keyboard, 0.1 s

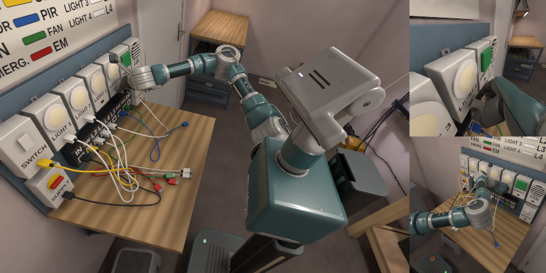R -290 487 714, -64 77 8, 4 -7 100, 11, tips 15 33 123, 15 71 126, 7 45 62, -10 43 56, -22 42 51. Base. Camera 738, 11 71 70, 99 -15 0

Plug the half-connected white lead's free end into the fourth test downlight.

> d2 e1 x1
